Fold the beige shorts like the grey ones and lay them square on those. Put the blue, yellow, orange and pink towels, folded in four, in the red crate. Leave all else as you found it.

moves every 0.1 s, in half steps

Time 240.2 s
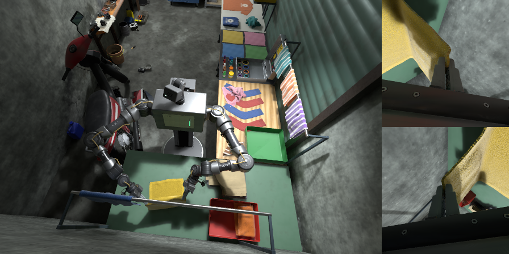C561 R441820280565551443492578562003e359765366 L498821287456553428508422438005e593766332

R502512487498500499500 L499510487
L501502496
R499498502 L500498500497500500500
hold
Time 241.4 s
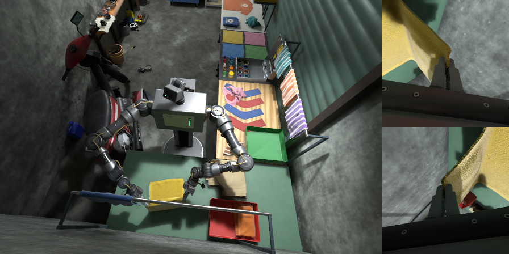C561 R441822278565550443493579561003e360766365 L498822285455552427508421439005e594769333

hold
hold
hold
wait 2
R497504510502500501500 L498504513503500500500e495494496
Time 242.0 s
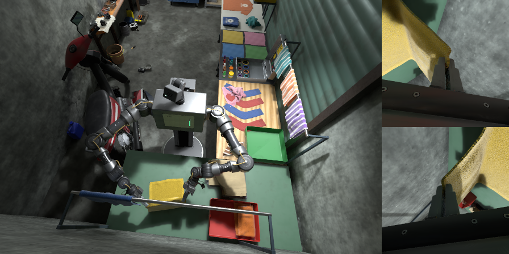C561 R441822278565550443493579561003e360766365 L498822285455552427508421439005e594769333

R495508524504500501500 L496510526506500499500e491492496
R492516539509500501500 L493516540509500501500e490492493
R493524547512500501500e485494517 L492522549512500501500e485496494
R492532551513498502500 L492530551514500501500
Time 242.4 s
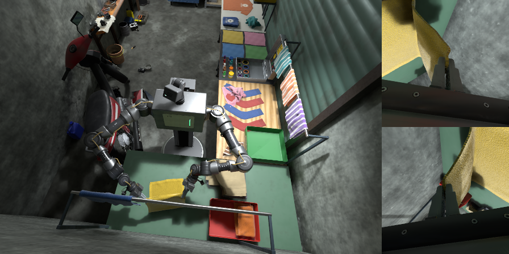C561 R440825284564553445492576565003e357766368 L497825291455555430508424435005e592768332

R493532547513498502500 L492532549513500502500
R493538547513498502500 L493538547513498502500
R494540542512500501500 L493540547512498501500
R494544542513500502500 L493544544513500499500
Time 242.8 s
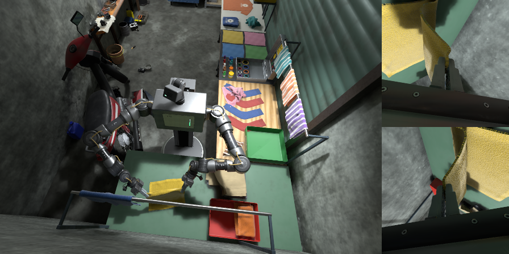C561 R439833294564559451491569572003e354767371 L496833302455561435510431428005e588771331

R493546540513498502500 L492546541514500501500
R493546537512498501500 L495546538513500502500
R494548535510498500500 L495546538509500501500
R495546534509500501500e496514505 L494548535509500501500e493534502
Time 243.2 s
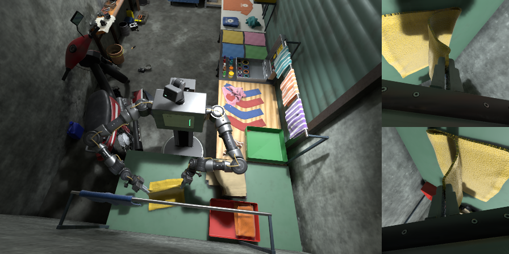C561 R437841301564563456490564577003e353771373 L494841309454566440510437423005e586777330

R494548532509500501500e499514502 L494548535509498501500e490534503
R495550531509500501500 L496550532509498501500e495540506
R496552529509498501500 L495552531509500501500e500546510
R497554525507498500500 L496552526507500500500e505548511
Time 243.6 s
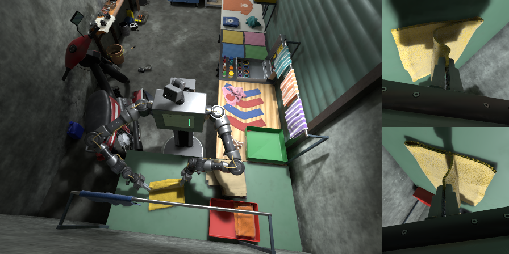C561 R436853309563567461489558581003e353774373 L493853317454569444512443419005e585785332

R497550520507500500500 L498550523506500502500e508546516
R499544519 L499544519504500501500e508542516
R499532512503500502500 L499532514e506530512
R498516506 L500516507502500501500e501516508
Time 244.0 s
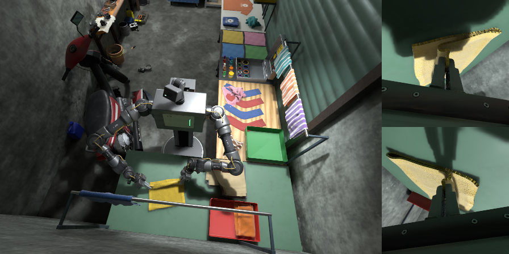C561 R436861312563568463488555582003e354779373 L492861320454571446512445417005e586794334

R499506502 L500506503
hold
hold
hold
R501500506 L501500506
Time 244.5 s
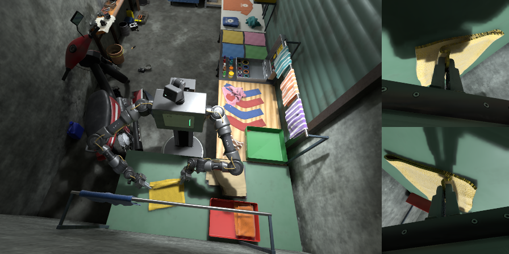C561 R436863312563569464488555583003e354779373 L492862321454571447512445417005e587795335

R500502510 L501502513500498500500
R502506514501498498500 L500506520
R503506517501496498500 L501506523500498500500
R501506516500496500500 L502506521500496500500
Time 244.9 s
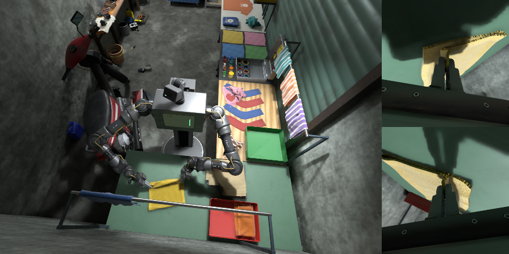C561 R436864315564568465487555583003e353780374 L493863324455571446513445417005e586797335

R501504513500498500510 L500504517500496500510
R502502511500498500504 L499502512500498500503
R501500508500498500509 L500500507500500500508
R499500504 L501500506
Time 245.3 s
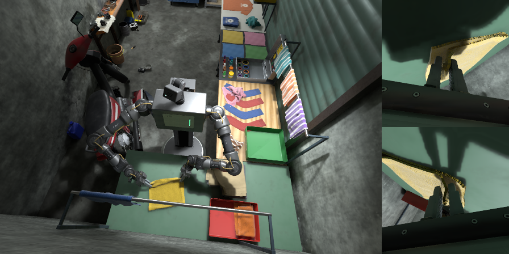C561 R436864317564568465486555582010e352780375 L493864327455571445514445418015e585798336

R499500504500500500508 L499500504503500500504
R499500504 L499500504
R498498506502500501506 L499498504502500501506
R495494506504500501500 L505494511504500501500
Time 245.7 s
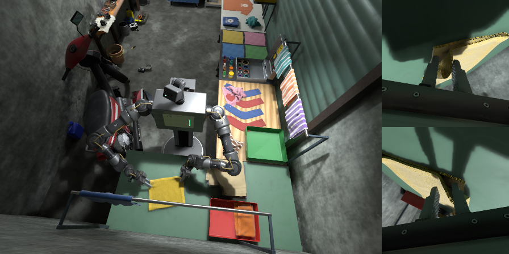C561 R436864318564569466486555582024e352780376 L492864328455571446514446417025e584798335

R491488509509500501505 L508488513507500500505
R488480506510502503500 L510482510510500500500
R485474504512502507503 L512476507514498498503
R485464497517504510500 L514464501521496495500
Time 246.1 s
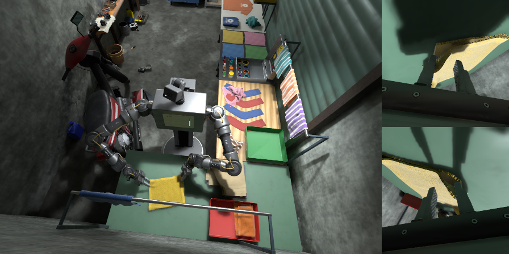C561 R433860319562572470485549586032e351776376 L494860330455575451515452413033e582791332

R488456493522504514500 L515458496525494493500
R490456490518504513500 L515458493522494494500
R493466492513502509500e513454479 L512466494516496495500
R496480495508502506500e511470485 L508480496
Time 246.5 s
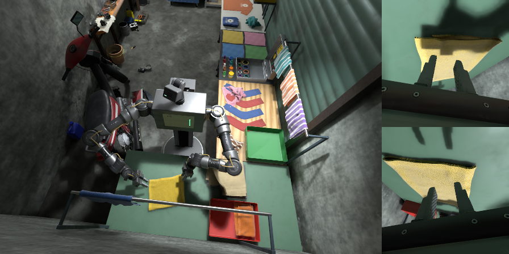C561 R431852318555580478484536592032e353766372 L497852329460583461516465408033e578775328

Re503488492
hold
hold
hold
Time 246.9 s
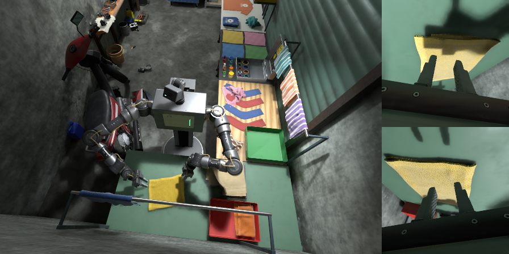C561 R431851317554581479484535593032e354765371 L497851329460584462516466408033e578774328

hold
R509500501496492502503 L501500496500504497500
R516502505494486505500 L500500490498510496503
R527504507490478510500 L500502483498516493500
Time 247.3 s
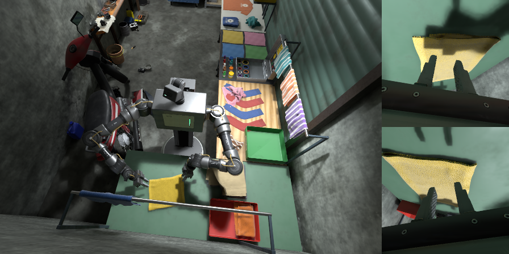C561 R433852318554582480477537590035e355765370 L497851328460584463511465407035e579774328

R536504509485472514504 L501504478495520489500
R539502508482468514500 L502504477495522489500e509492501
R539502508483468513500 L502502477495524489500e508490503
R537502507485468514500 L502502477495522489500e507490500
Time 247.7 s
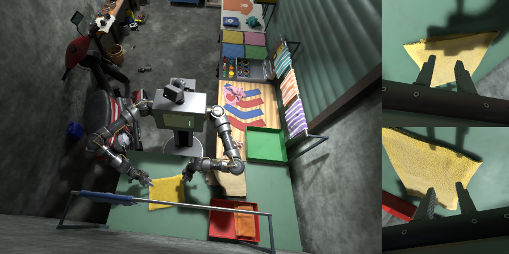C561 R441852320550585482455544578037e360763364 L498852323462586467493461408036e581773328

R537504507484468515500 L500502476495522489500
R537504507483468513500 L502504477494522491500
R539504508483468513503 L502504477494522491500
R539502508485468514500 L502504477495522489500
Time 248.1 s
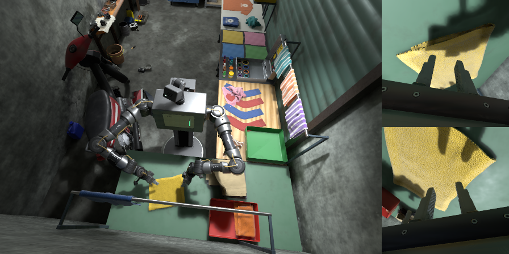C561 R449853321546587482434546559038e367761358 L498853318463588470476459412036e582772329

R537502507484470515500e546484467 L500502476494522488500
R537504507482470514500e544484470 L500502476494522488500
R537502507483468513500 L500502476495522489500
R537502507485468514500 L502502477495522489500
